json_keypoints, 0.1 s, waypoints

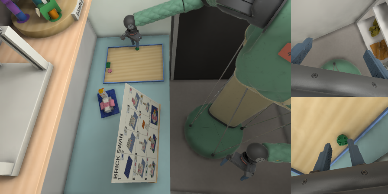R 25 -836 69, 1 1 -100, 1 -100 -1, 34. L 361 144 -11, 50 0 -86, 0 -100 0, 110. Base. Camera 595 -147 1049, -26 -33 -91, -62 77 -11
{"right": {"points": [24.6, -837.4, 189.3, 25.2, -809.3, 69.6, 25.8, -863.6, 69.1]}, "left": {"points": [300.3, 144.1, 93.1, 360.7, 78.7, -10.4, 360.8, 208.7, -10.8]}, "base": [0.0, 0.0, 0.000]}

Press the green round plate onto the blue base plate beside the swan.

{"right": {"points": [15.2, -839.3, 182.9, 16.0, -812.0, 63.0, 15.9, -866.3, 62.9]}, "left": {"points": [301.4, 144.3, 92.5, 361.6, 78.8, -10.9, 361.7, 208.8, -11.5]}}
